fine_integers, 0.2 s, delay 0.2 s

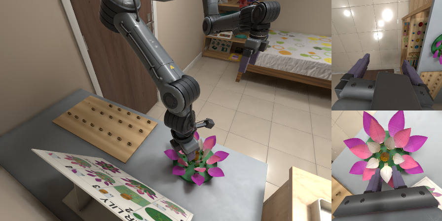R 535 -453 901, 6 21 -98, 96 -29 -1, 31. L 501 -4 1070, 0 0 -100, 0 -100 0, 94. Base. Camera 720 -744 1421, -53 52 -67, 71 70 -2
53462,-45281,90105,-24103,-17783,-2596,3070,50062,-371,106990,31414,-2,8,9400,0,0,0

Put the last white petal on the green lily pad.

53538,-45142,89350,-24464,-18064,-2002,2881,50048,-390,106961,31413,-1,8,9400,-5,-3,-1
